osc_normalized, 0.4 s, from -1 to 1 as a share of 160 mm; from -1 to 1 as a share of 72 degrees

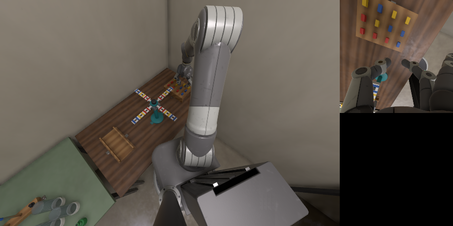R 570 -194 214, 1 3 -100, -71 -71 -3, 27, tips 0 -26 176, 30 124 158, 0 24 178, -30 123 158. Base. Camera 3 132 869, 47 -18 -86, -36 -93 0

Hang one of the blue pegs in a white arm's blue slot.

[0.038, -0.094, -0.428, 0.006, -0.004, -0.212, 0.64, 0.000, 0.000, 0.000, 0.000, 0.000, 0.000, 0.000, 0.000, 0.000, 0.000, 0.000, 0.000, 0.000, 0.000, 0.000]
